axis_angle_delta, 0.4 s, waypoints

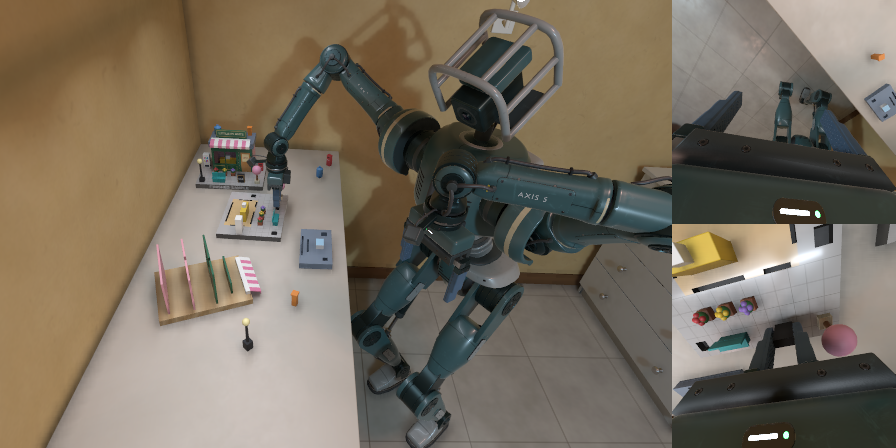R 327 -495 827, 0 1 -100, -53 -85 -1, 25. L 359 211 1110, 0 0 -100, 0 -100 0, 110. Base. Camera 822 569 1624, -46 -65 -60, -85 53 7

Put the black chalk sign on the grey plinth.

right position: 0.0 0.0 -0.8; rotation: -0.61 -0.79 0.08 0.3; gripper: 1.7
base: 0.0 0.0 0.0
